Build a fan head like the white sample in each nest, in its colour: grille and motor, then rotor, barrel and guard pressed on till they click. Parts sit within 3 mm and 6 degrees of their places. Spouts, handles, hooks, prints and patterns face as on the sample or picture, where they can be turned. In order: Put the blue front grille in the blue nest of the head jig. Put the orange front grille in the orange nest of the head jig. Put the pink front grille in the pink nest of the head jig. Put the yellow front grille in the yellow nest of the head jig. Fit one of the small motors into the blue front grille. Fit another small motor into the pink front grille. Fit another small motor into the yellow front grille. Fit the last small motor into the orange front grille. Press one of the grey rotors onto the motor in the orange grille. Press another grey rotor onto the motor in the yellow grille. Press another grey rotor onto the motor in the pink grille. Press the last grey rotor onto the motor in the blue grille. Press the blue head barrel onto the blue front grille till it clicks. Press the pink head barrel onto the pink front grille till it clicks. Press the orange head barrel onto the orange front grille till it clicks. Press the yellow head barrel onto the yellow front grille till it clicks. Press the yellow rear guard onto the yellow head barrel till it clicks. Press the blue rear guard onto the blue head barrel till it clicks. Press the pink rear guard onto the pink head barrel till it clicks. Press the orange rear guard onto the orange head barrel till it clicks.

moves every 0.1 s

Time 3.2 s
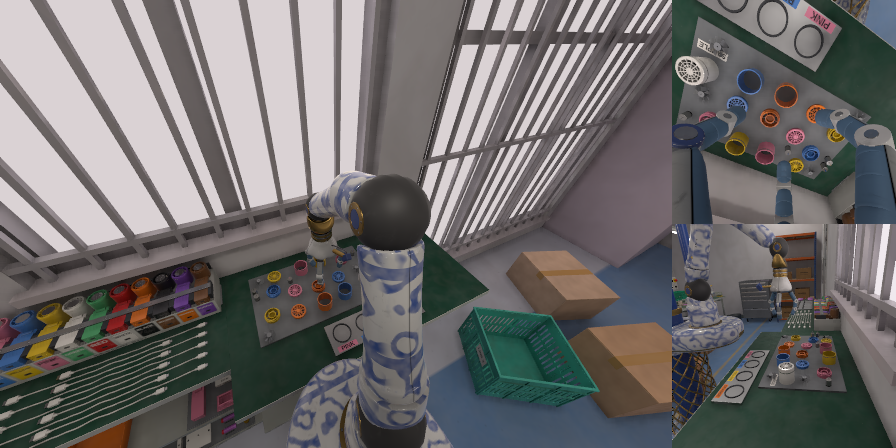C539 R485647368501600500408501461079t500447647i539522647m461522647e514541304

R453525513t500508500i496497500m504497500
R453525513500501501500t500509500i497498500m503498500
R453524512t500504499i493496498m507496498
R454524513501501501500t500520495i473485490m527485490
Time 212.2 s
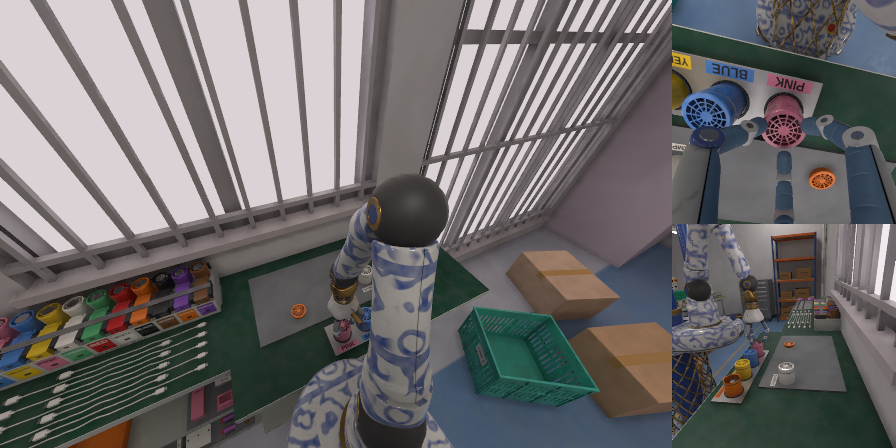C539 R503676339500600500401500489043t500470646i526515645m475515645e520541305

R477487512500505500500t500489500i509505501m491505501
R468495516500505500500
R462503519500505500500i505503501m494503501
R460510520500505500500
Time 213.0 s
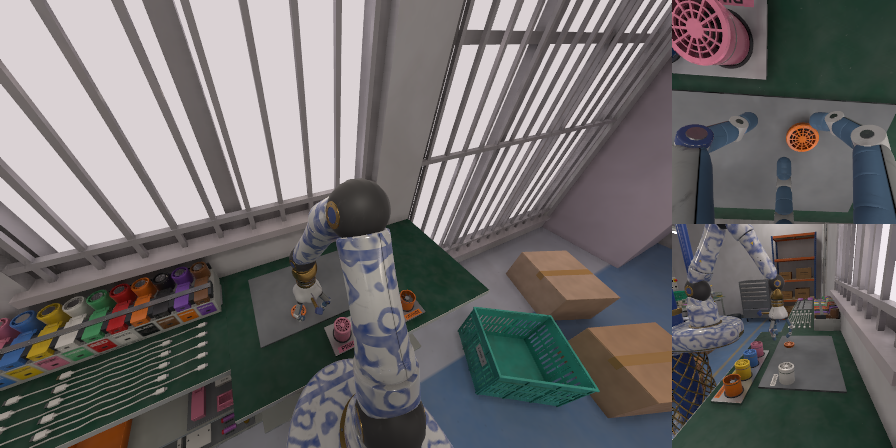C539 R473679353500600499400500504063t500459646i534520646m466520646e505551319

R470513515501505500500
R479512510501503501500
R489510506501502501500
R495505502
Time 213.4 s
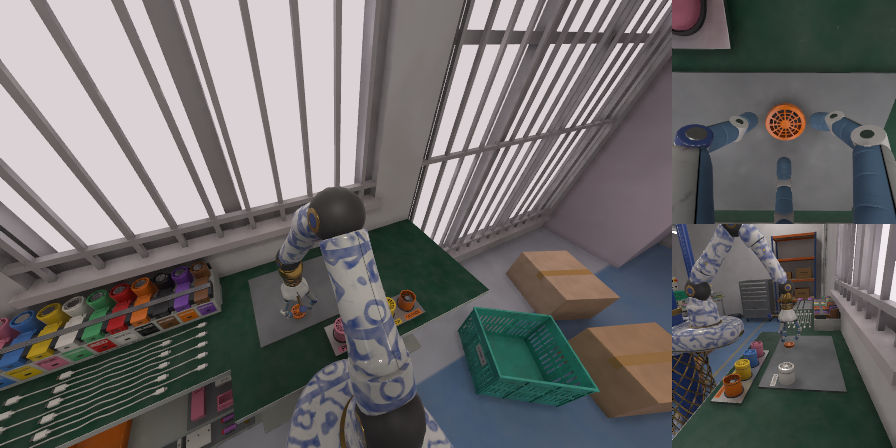C539 R464684358500600500400500509063t500459646i535520646m466520646e498557324

hold
hold
R501500500
R501501500
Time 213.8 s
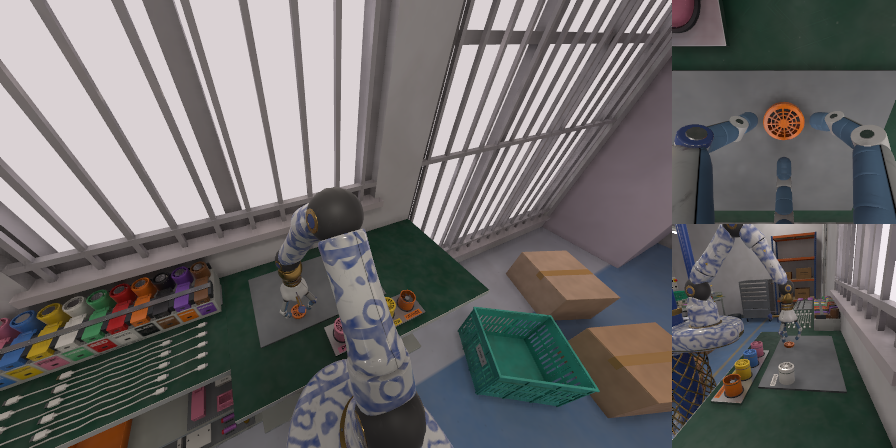C539 R463685358500600500400500509063t500459646i535520646m466520646e498557324

R501507500
R501513499
R500516500
R500515500
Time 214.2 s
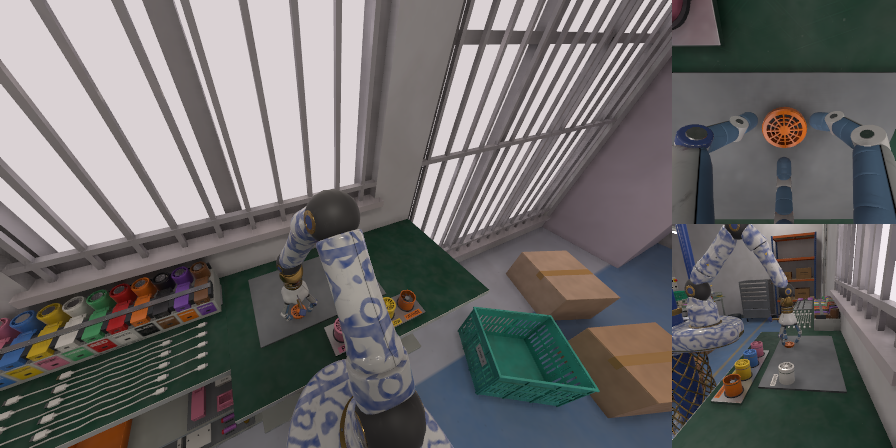C539 R463689358500600500400500509063t500459646i535520646m466520646e496560326

R500511500
R500507499
R500503500
R500501500
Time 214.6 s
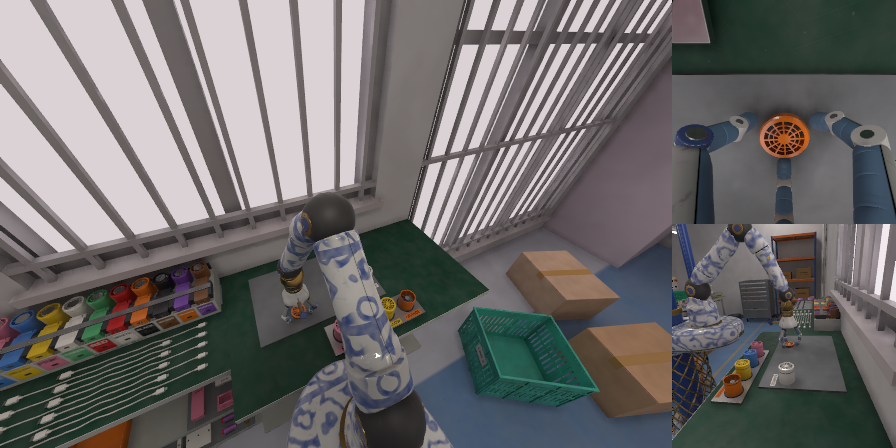C539 R463693358500600500400500509063t500459646i535520646m466520646e495562328

hold
hold
Rt500504500i496498500m504498500
hold
Rt500504500m504498500
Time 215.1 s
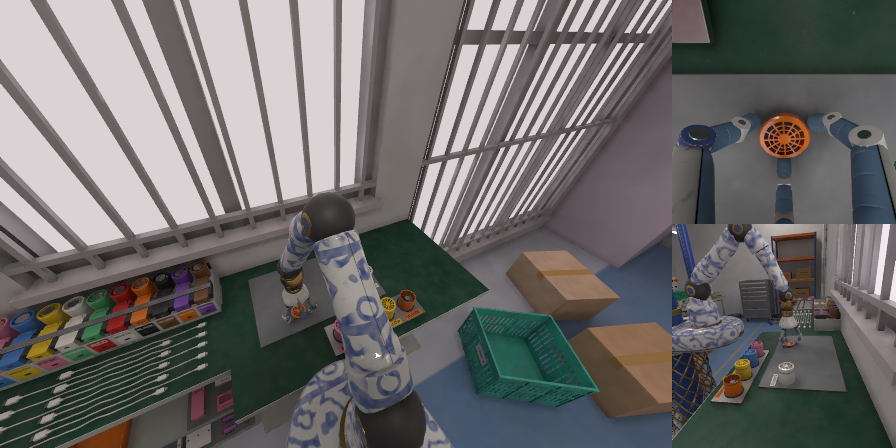C539 R463693358500600500400500509057t500463646i532518646m469518646e495562328

Rt500504500i497498500m504498500
Rt500504500i497498500m504498500
Rt500504500i497498500m504498500
Rt500502500m502498500
Rt500506498i491495497m509495497
Rt500511496i485491495m515491494
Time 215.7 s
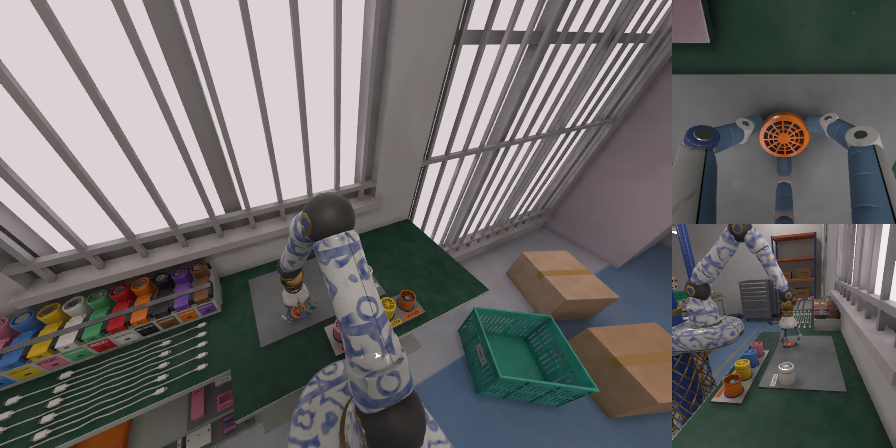C539 R463693358500600500400500509051t500466646i529517646m472517646e495562328

Rt500513496i484491494m517490493
R502497500m516491494
R504491500
R512485501
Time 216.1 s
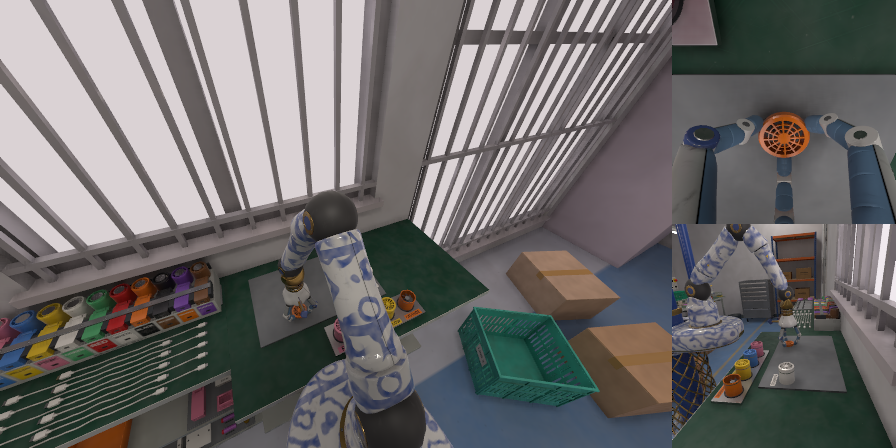C539 R465690358500600501400500509049t500467646i529517646m472516646e496560327

R525481502500501500500
R538480503
R546482504
R551485505499501500500
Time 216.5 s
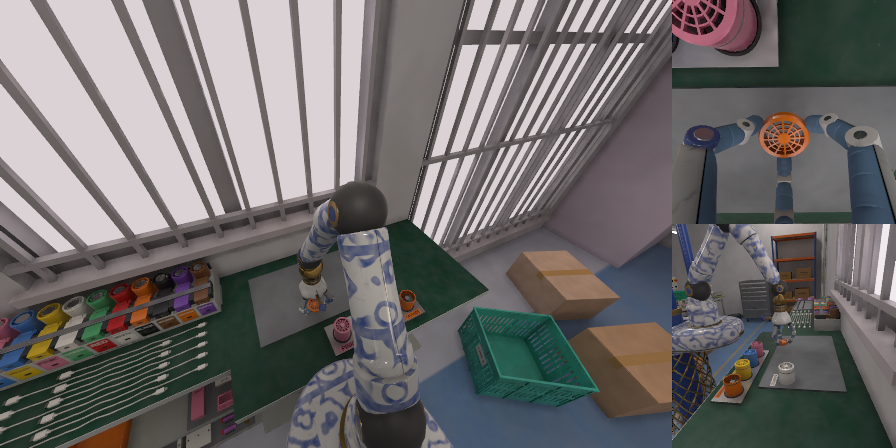C539 R479683359500600501401500510049t500467646i529517646m472516646e507554323

R554487505
R554489505
R554490504500501499500
R554490505
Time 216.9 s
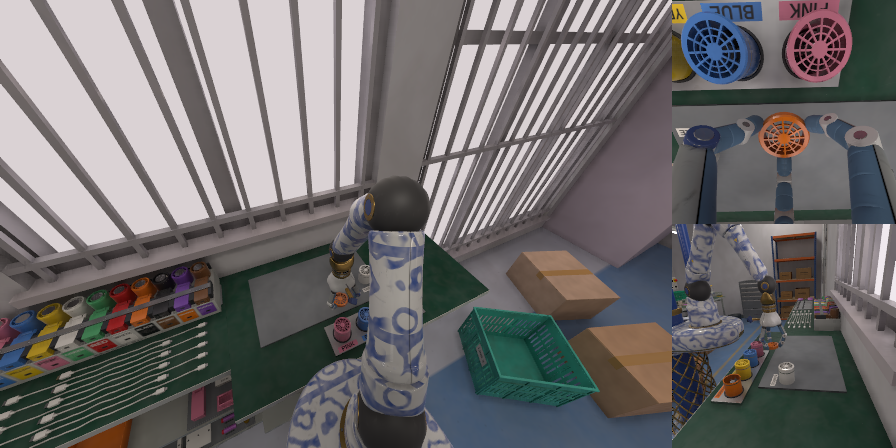C539 R505678362500600500401500512049t500467646i529517646m472516646e521549319

R555490504
R554490504500501500500
R554490505
R554490505
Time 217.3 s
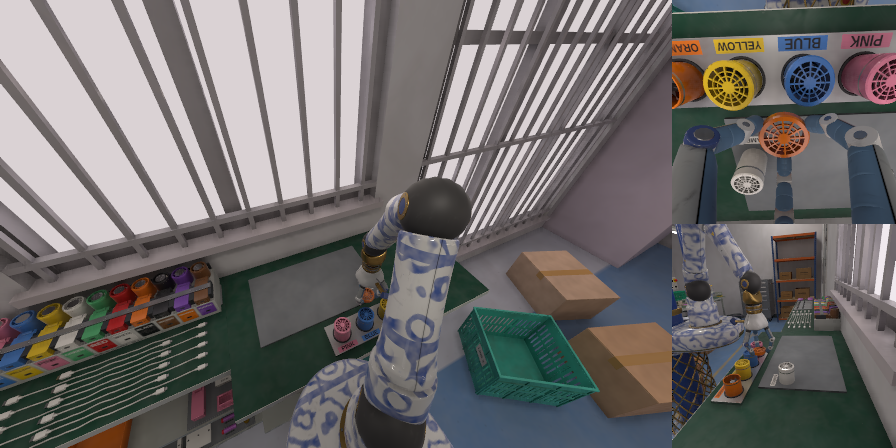C539 R528673364499600500401499513049t500467646i529517646m472516646e533547314

R554490505500501499500
R555491504
R554493504
R551496504
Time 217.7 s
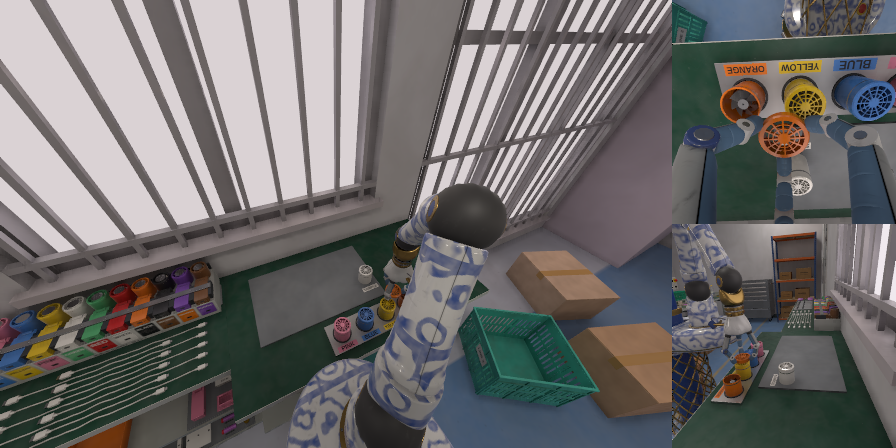C539 R551670366499600500401499514049t500467646i529517646m472516646e543548311

R546501504500501499500
R536507503
R521511502
R510509501
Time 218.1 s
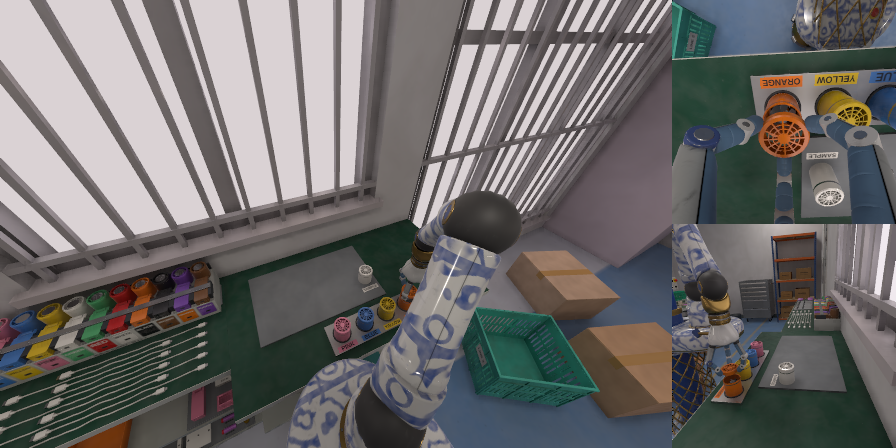C539 R564673367500600500401500514049t500467646i529517646m472516646e550552312

R503504500
R500501500
hold
hold
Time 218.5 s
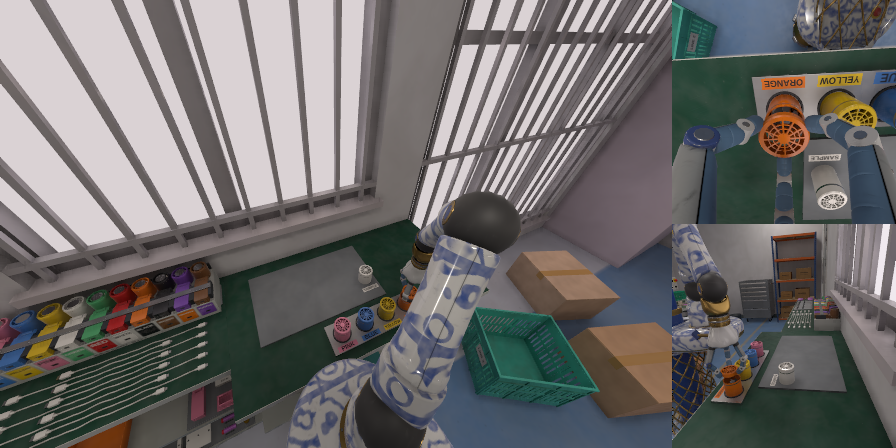C539 R565674367500600500401500515049t500467646i529517646m472516646e551552313

R499505500500501500500
R498511501500502500500
R499512501
R500509500
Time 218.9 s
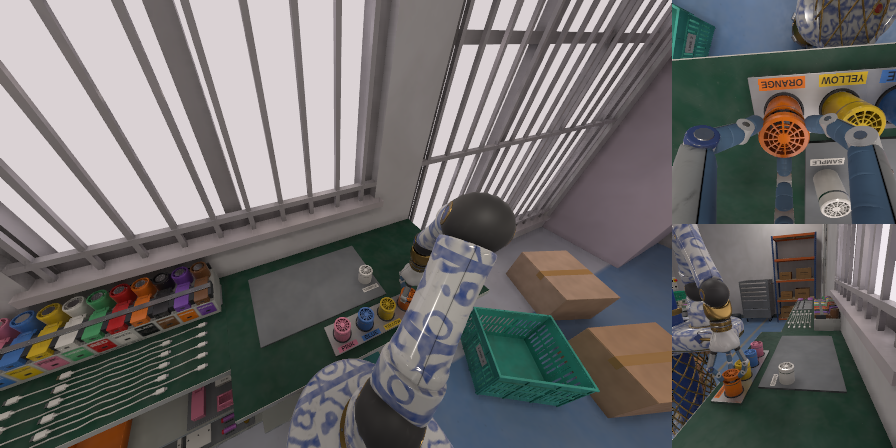C539 R564678367500600500401500516049t500467646i529517646m472516646e552554315

R500506500
R500505500
R500504500
R500503500
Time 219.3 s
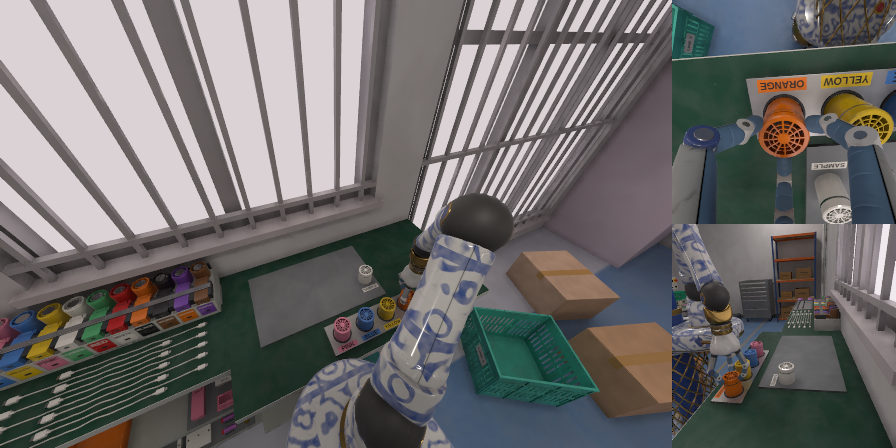C539 R564680367500600500401500516049t500467646i529517646m472516646e552555317

hold
Ri485490494m514491495
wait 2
Rt500506499i492495498m508496498
Rt500501500i500500501m501500500
Rt500499500i501501500m499501500
Rt500499500i501501500m499501500
Rt500498500i501501500m498501500
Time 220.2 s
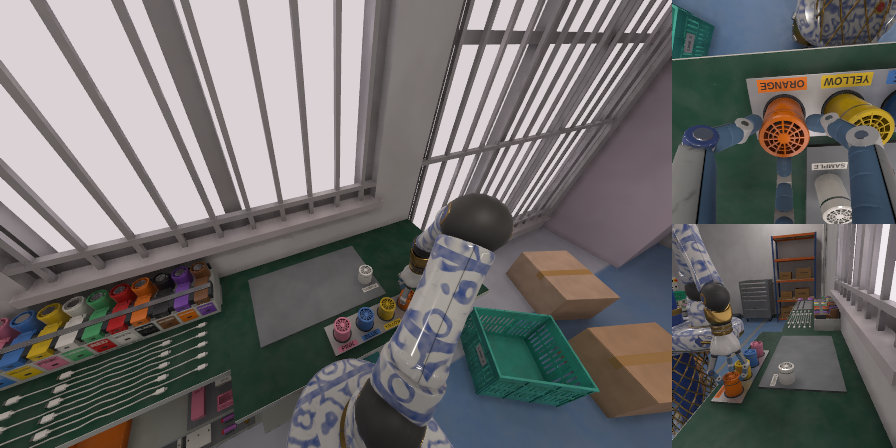C539 R564680367500600500401500516054t500464646i531518646m470518646e552555317

Ri501501500
hold
Rm498501500
Rt500499500i501500500
R500499500
R500497499t500499500i501500500
R500494499m499500500
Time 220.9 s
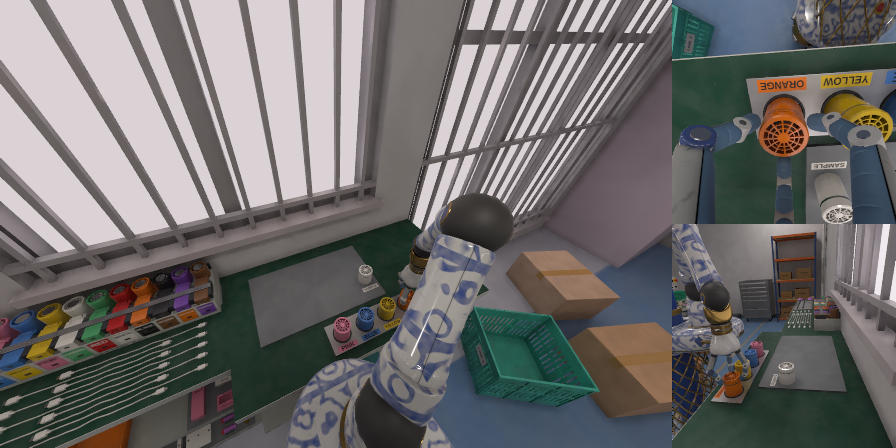C539 R564679367500600500401500516058t500463647i532518646m468519646e552555316

R500492499
R501490499
R501492500
R500496500
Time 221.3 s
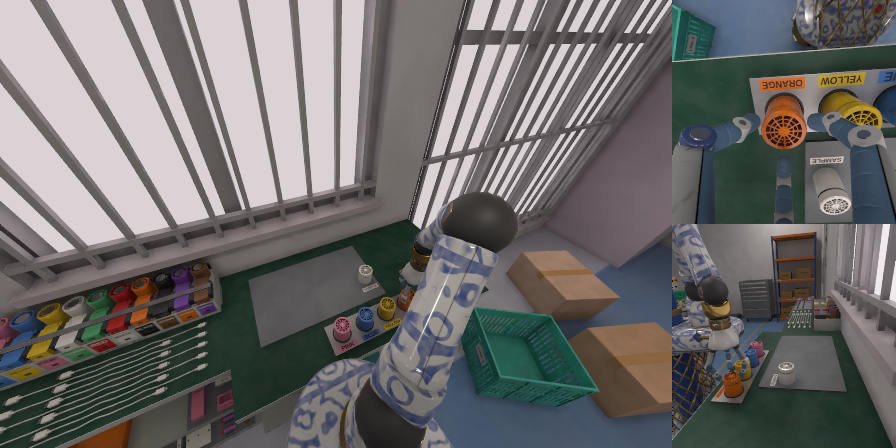C539 R565676367500600500401500516058t500462647i532518646m467519646e551553314

hold
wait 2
Rt500505500i496498500m504498500
R500499500
Rt500505500m504498500
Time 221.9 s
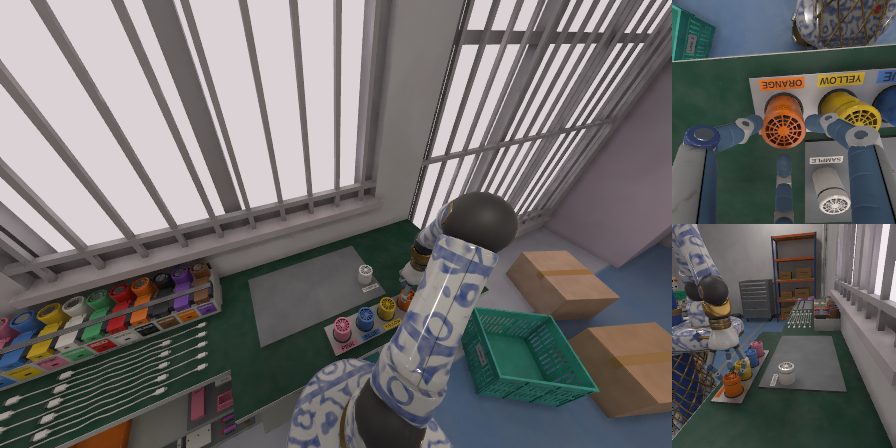C539 R564676367500600500401500516051t500467647i529517646m470517646e551553314

Rt500505500i496498500m504498500
Rt500501500i499499500m501499500
Rt500504499i494497499m506497499
Rt500501500i499499500m501499500
Rt500504499i495497499m505497499
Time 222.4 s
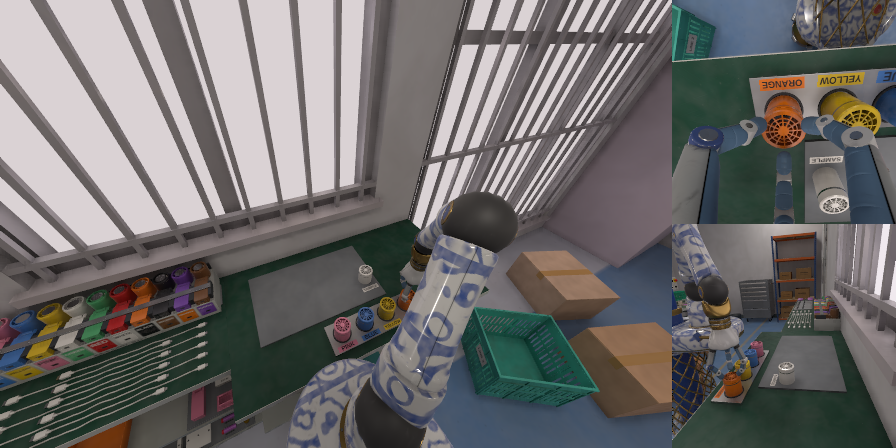C539 R564676367500600500401500516043t500470646i526515646m474515646e551553314

Rt500510497i489493496m511493496
Rt500502500i497499500m503498500
Rt500497501i503502501m497502501
R500501500
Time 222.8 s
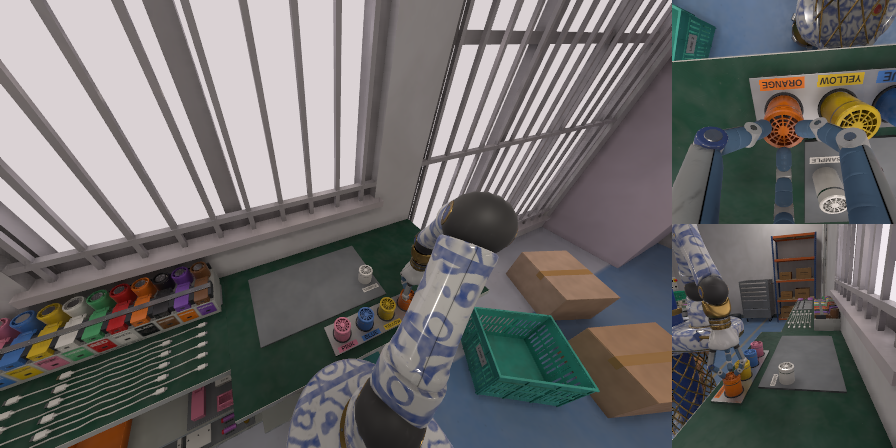C539 R564676367500600500401500516032t500474646i521512645m479512645e551553314

R500502500
R500502500i502501501m498501501
R500504500
R500507500
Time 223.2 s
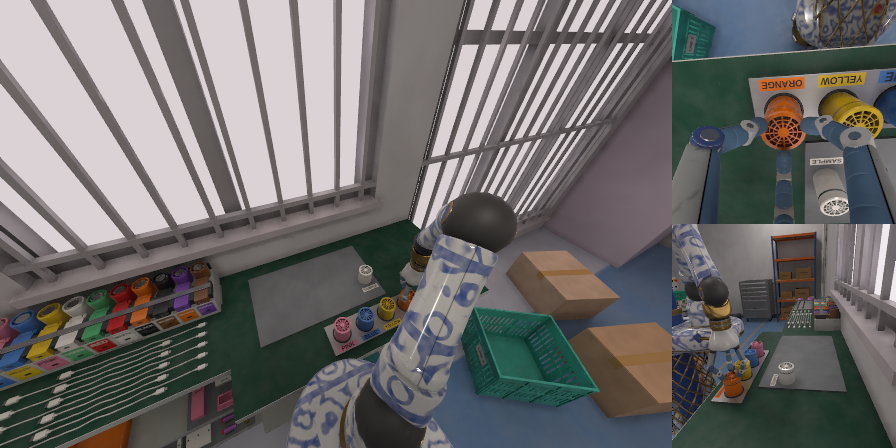C539 R564677367500600500401500516042t500471646i525515647m475515647e552554315

R500509500
R501512500
R501514499
R500513499i498499500
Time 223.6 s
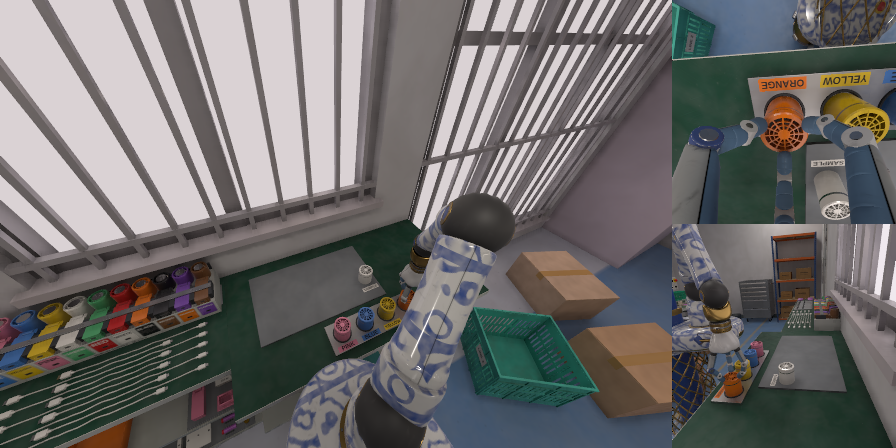C539 R565679368500600501401500516043t500471646i526515646m475515645e552555316

Rt500505499i492495498m506496499
hold
hold
R500513499
R500514499
hold
R500514499
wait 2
R500506499t500501500i494497499m504497500
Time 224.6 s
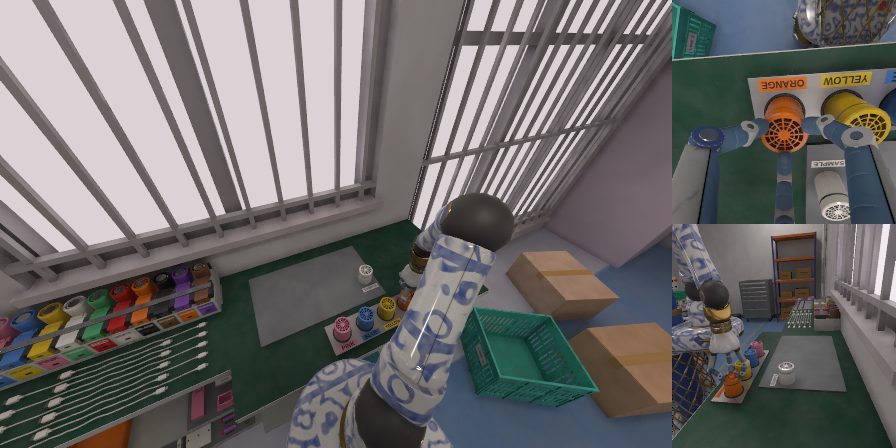C539 R565678368501600501401501516041t500472645i526515646m475515645e552554317

R500498499t500493501i502501500m496501501
R500491499t500485502i511506501m488506502
R500483500t500483501i514508501m486508501
R500473500
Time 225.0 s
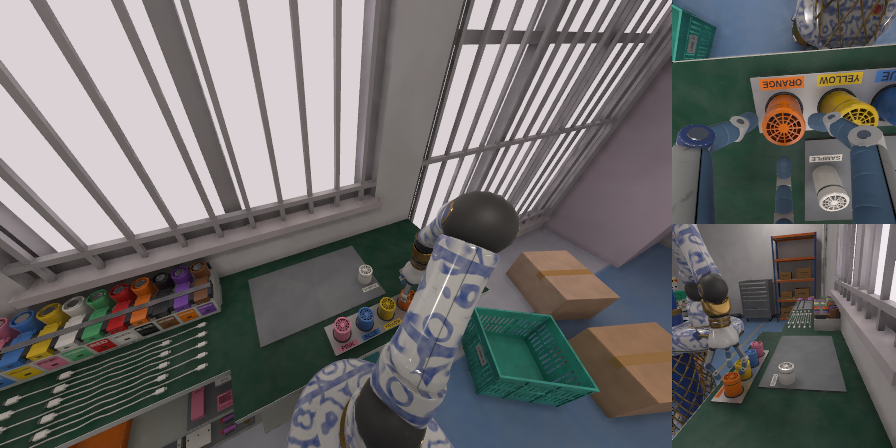C539 R564673367500600500401500516066t500458647i535520647m465520647e551552314

R498466500
R494462500500498501500
R490462500
R483470499500497500500
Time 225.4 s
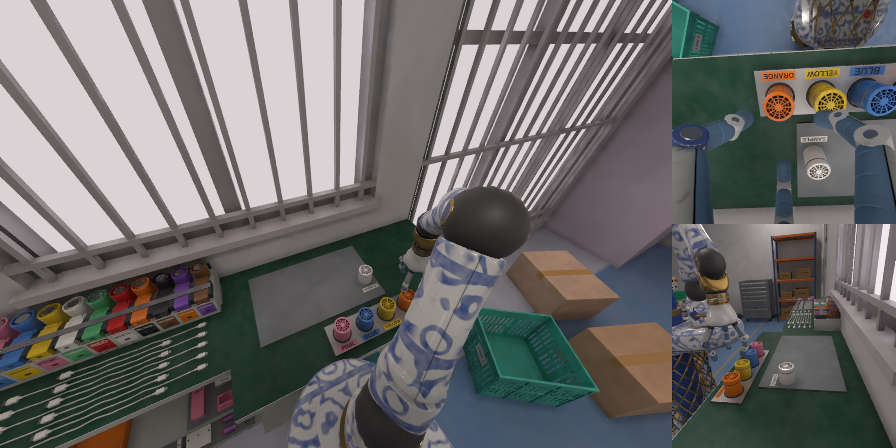C539 R561657367500600501401500514074t500455646i539523647m461523646e546546306

R478480498499497500500
R480489499499497500500
R486494499500497500500
hold
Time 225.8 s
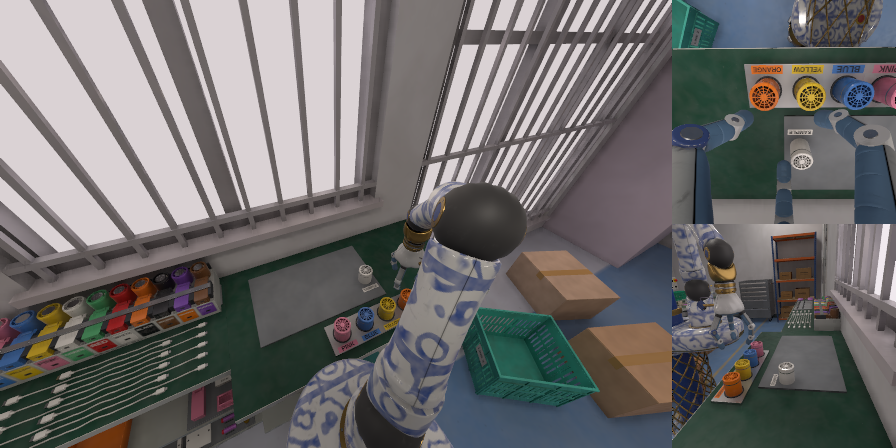C539 R554653366501600500401501510074t500454646i539523647m461523646e540543302

R498500500
hold
hold
hold
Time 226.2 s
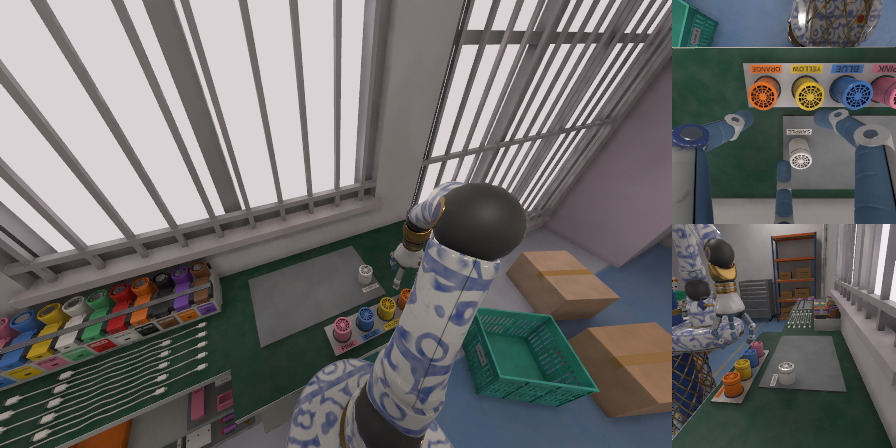C539 R554653366500600500400500510074t500454646i539523647m461523646e540543302

hold
hold
hold
hold
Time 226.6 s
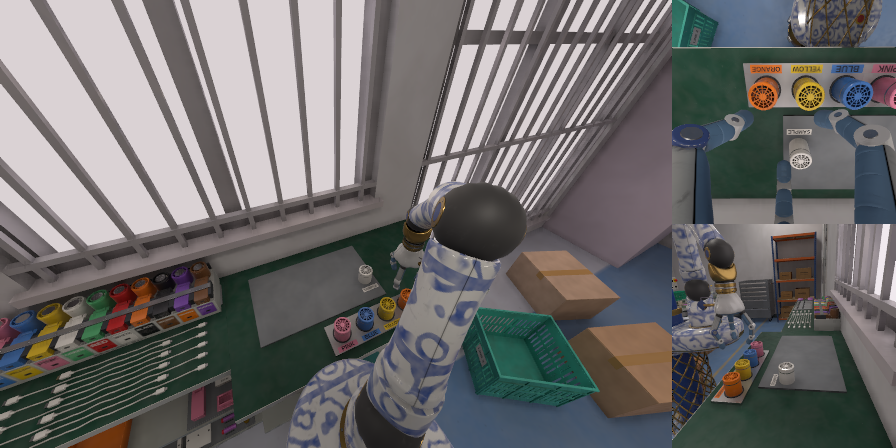C539 R554653366500600500400500510074t500454646i539523647m461523646e540543302

hold
hold
hold
hold
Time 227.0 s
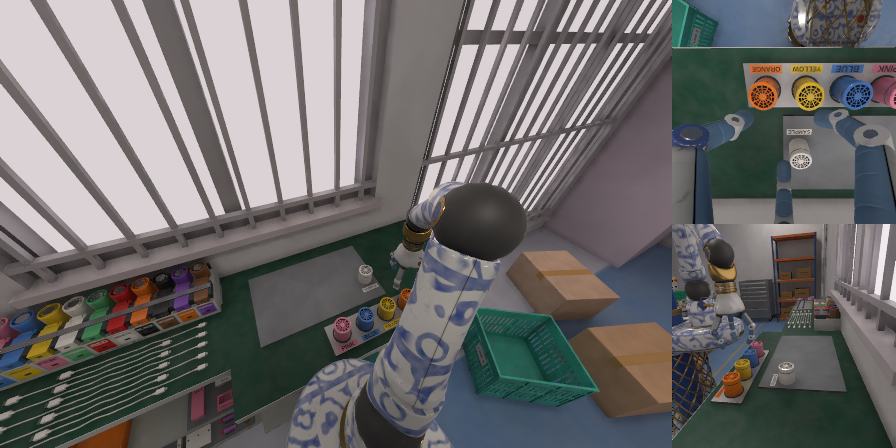C539 R554653366500600500400500510074t500454646i539523647m461523646e540543302

done
